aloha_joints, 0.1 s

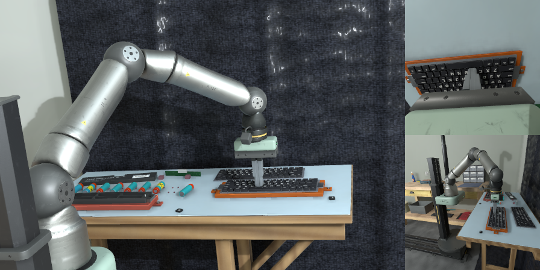R joints 12 50 -39 81 34 61 122, 531 -356 34, 0 0 -100, 0 100 0, 0. Torso joints 453. Camera -1032 -644 548, 94 26 -23, 24 -96 -10
[0.211, 0.872, -0.687, 1.417, 0.590, 1.065, 2.134, 0.00, 0.453]

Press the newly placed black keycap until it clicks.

[0.216, 0.886, -0.680, 1.418, 0.598, 1.052, 2.130, 0.00, 0.452]
